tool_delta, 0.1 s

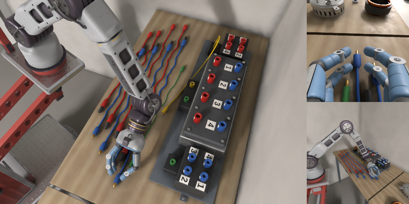R -110 811 234, -36 54 -76, -92 -8 38, 22, tips 18 -19 147, 18 19 146, -18 20 147, -18 -19 146. Base. Camera 852, 0 85 53, 100 -1 0

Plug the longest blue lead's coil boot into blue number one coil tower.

R510501494500500500501t500499500i500501500m500500500r500499500 B500500500
